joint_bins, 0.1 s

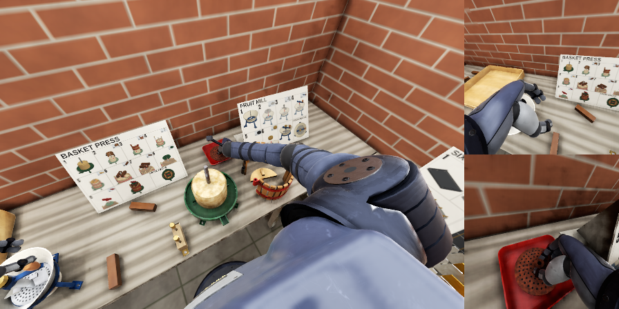R joints 36 34 -61 53 5 -37 117, 641 -372 787, 36 23 -90, 57 -82 1, 7, tips 15 32 124, 15 62 125, 7 45 63, -10 43 56, -22 41 51. L joints 78 88 -98 133 37 -43 103, 460 295 1091, 21 -46 -86, -91 -42 0, 43, tips 15 -18 124, 24 -76 125, 6 -76 125, -10 -40 66, -21 -39 60. Torso joints 842. Base. Head -38 52. Camera 109 -46 1546, 49 -38 -79, -61 -79 0

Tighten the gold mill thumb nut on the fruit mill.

128 129 128 129 128 127 128 22 128 124 129 128 132 129 128 128 128 128 128 128 128 128 128 128 128 128 128 128 128 128 114 128 128 128 128 128 128 128 128 128 128 128 128 128 128 128 128 128 128 128 128 128
